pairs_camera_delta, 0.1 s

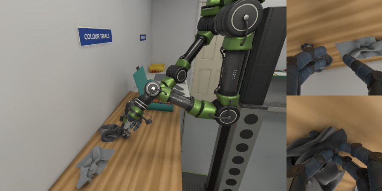R -127 257 983, -19 93 30, 39 35 -85, 3, tips 0 -10 145, 12 16 146, -12 2 147. L -64 170 744, -27 79 55, -60 31 -74, 28, tips 0 23 146, 12 -22 146, -12 -22 146. Base. Camera 1494, 0 -92 -38

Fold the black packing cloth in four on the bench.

R: position x=+2 y=+3 z=+2 rotation rx=+0.1 ry=+0.0 rz=-0.1 grip=-3 thumb thumb_x=+0 thumb_y=+21 thumb_z=-10 index index_x=+0 index_y=-13 index_z=-4 middle middle_x=+0 middle_y=-12 middle_z=-7 | L: position x=+0 y=+0 z=+0 grip=-1 thumb thumb_x=+0 thumb_y=-1 thumb_z=+0 index index_x=+0 index_y=+1 index_z=+0 middle middle_x=+0 middle_y=+0 middle_z=+0 | base forward=+0 left=+0 turn_left=+0.0
